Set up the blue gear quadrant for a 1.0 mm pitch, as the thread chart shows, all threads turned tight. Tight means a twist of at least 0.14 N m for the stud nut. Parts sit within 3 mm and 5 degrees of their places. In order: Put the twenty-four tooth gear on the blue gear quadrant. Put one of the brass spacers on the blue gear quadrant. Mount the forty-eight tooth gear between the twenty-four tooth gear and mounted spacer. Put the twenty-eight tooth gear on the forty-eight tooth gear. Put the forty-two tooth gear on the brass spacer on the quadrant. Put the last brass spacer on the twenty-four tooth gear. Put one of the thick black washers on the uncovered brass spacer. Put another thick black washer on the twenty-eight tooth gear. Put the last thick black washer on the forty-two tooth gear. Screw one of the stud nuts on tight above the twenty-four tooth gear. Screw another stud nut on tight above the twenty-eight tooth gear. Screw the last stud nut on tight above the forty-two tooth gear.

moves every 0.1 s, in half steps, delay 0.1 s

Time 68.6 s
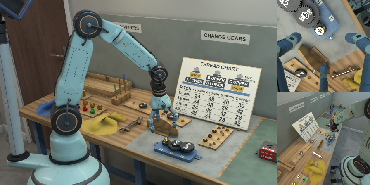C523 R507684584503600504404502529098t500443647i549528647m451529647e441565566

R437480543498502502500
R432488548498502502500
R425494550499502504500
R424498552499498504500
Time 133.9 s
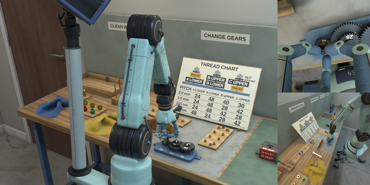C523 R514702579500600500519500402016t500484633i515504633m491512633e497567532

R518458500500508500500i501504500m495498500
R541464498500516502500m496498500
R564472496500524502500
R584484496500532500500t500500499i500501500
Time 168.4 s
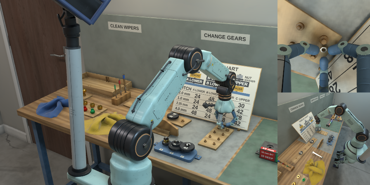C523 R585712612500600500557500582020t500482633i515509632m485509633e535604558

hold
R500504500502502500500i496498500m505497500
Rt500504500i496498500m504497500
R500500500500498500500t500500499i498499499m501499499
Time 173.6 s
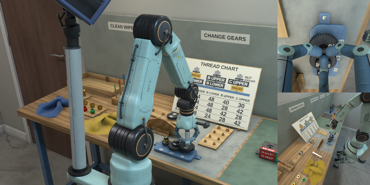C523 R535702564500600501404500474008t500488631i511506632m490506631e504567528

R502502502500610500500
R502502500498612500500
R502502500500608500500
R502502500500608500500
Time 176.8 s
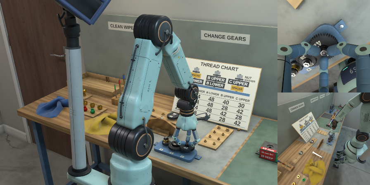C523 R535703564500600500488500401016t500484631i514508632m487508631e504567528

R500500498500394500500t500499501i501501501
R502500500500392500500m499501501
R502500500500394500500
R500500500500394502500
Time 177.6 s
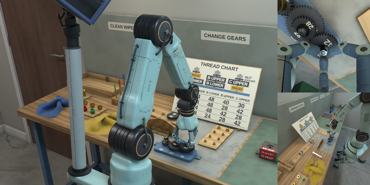C523 R536703564500600500600500492018t500483632i515508632m485509633e504567528

R500500500500394500500
R500500500500392500500
R500500502500396500500
R500500502500396502500
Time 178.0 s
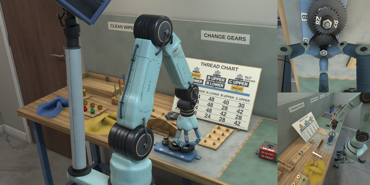C523 R536703564500600500575500566018t500483632i515508632m485509633e504567528

R500502500500394502500
R500502500500394500500
R500500502500392500500
R500500502500392500500
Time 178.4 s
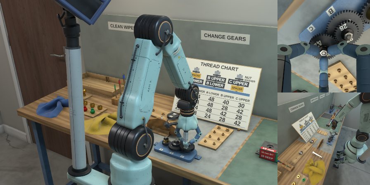C523 R536703564500600500503500600018t500483632i515508632m485509633e504567528

R500500500500394500500
R498500500500394500500
R498500500500394500500
R498500500500394500500
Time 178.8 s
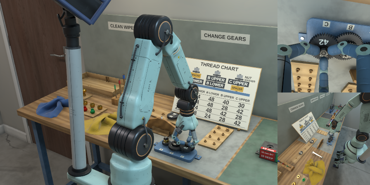C523 R535703564500600500431500572018t500483632i515508632m485509633e504567528

R500500500500392502500
R500500500500394502500
R500500500500400500500
R500500500502438500500
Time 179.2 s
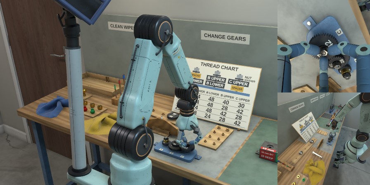C523 R535703564500600500400500502018t500483632i515508632m485509633e504567529

R500500498500478500500
hold
hold
R500500500500500500500t500505500i496498500m504497500
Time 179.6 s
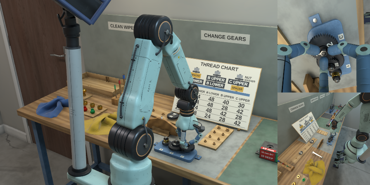C523 R535703564500600500400500492018t500483632i515508632m485509633e504567528

R500500500502498500500
Rt500505500i496498500m505497500
R498500500500508500500t500504500i496497500m505497500
R498500500498548500500t500500499i499499499m501500499
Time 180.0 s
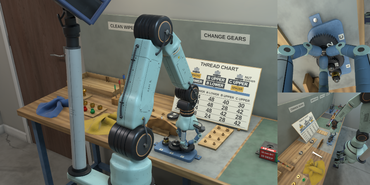C523 R535703564500600500400500494010t500488633i511507633m489506633e504567528

R500502500500586500500t500502498i496498497m504498497
R500502500500602500500t500505496i493497494m507496494
R500500500500606500500t500507495i491496493m508495493
R500500500500606500500t500506496i492496494
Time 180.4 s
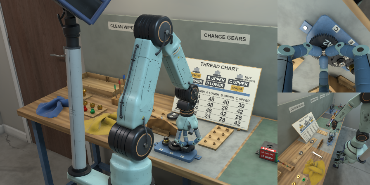C523 R535703564500600500421500561008t500488632i510506632m490506632e504567528

R502500500500606500500
R502500500500606500500
R502500500500606500500
R502500500500606500500
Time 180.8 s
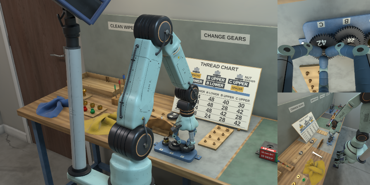C523 R536703564500600500488500599008t500488632i510506632m490506632e504567528

R502500500500608500500
R502500500500608500500
R502500500500606500500
R500500500500604500500
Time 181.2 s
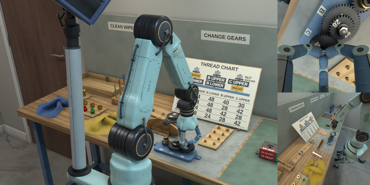C523 R536703564500600500564500577008t500488632i510506632m490505632e504567528

R500500498500606500500
R500500498500608500500
R500500498500608500500
R500500498500606500500
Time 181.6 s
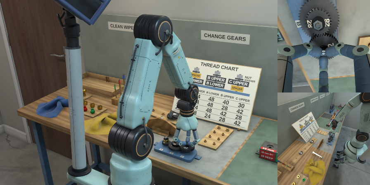C523 R536703564500600500600500507008t500488632i510506632m490505632e504567528

R500500498500606500500
R500500498500606500500
R500500498500606500500
R500500500500606500500
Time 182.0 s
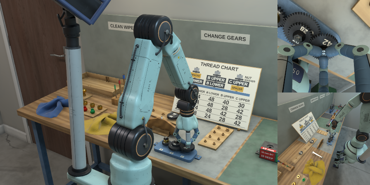C523 R535703564500600500574500433008t500488632i510506632m490505632e504567528

R500500500500606500500
R500500500500608500500
R500500500500606500500
R500500500500606500500
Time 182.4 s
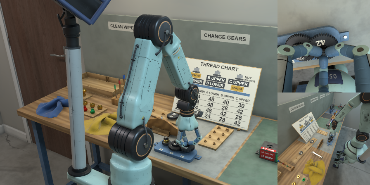C523 R535703564500600500503500400008t500488632i510506632m490505632e504567528

R500500500498600500500t500505497i495496496m505496496
R500500500498560500500t500502499i498499499m502499499
R500500500500522500500t500499500i501501500m499501500
Rt500496500i503502500m497502500
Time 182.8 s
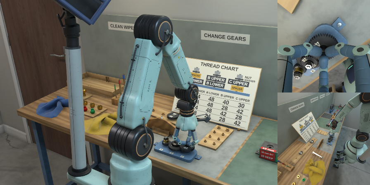C523 R535703564500600500457500410009t500488632i511506632m490506632e504567528

R500500500500492500500i504502500m496502500
R500500500500456500500t500497500
R500500498500416500500t500498500
R500500498500398500500m499501500
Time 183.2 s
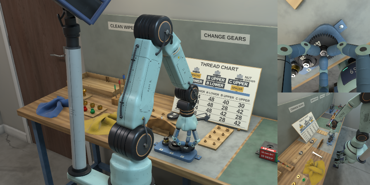C523 R535703564500600500488500401017t500484632i514508632m486508632e504567528

R500500500500392500500i501501501
R500500500500394500500
R500500500500392500500m499501501
R502500500500392502500t500500501
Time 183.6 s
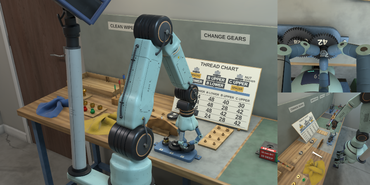C523 R535703564500600500563500423018t500483632i515509632m486508632e504567528

R502500500500394502500
R502500500502394500500
R500500500502394500500
R500500500500394500500
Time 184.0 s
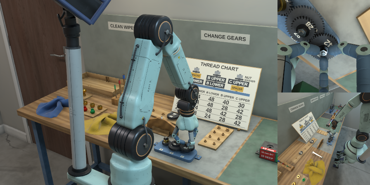C523 R536703564500600500600500492019t500483633i515509633m485509633e504567528

R500500500500394500500
R500500502500394500500
R500500502500392500500
R500500500500394500500
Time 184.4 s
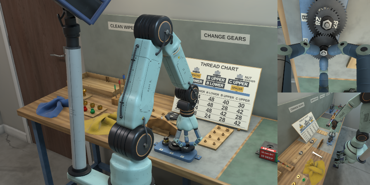C523 R536703564500600500575500567019t500483633i515509633m485509633e504567528

R500500500500394500500
R500500500500394500500
R500500502500394500500
R500500500500394500500
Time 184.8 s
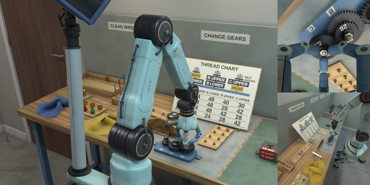C523 R536703564500600501505499600019t500483633i515509633m485509633e504567528

R500500500500392500500
R500500500500394500500
R498500500500394500500
R498500500500394500500
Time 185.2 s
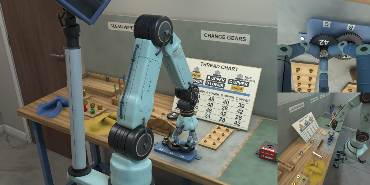C523 R535703564500600501430500572019t500483633i515509633m485509633e504567528

R500498500500394500500
R500498500500392500500
R500500500500400500500
R498500500500440500500
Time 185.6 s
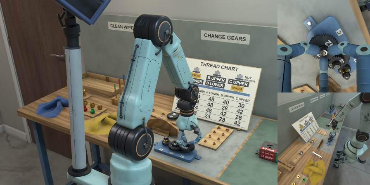C523 R535703564500600500400500502019t500483633i515509633m485509633e504567528

R500500500500480500500
R500500500
hold
R500500500500500500500t500505500i496497500m505497500
R500500500500498500500
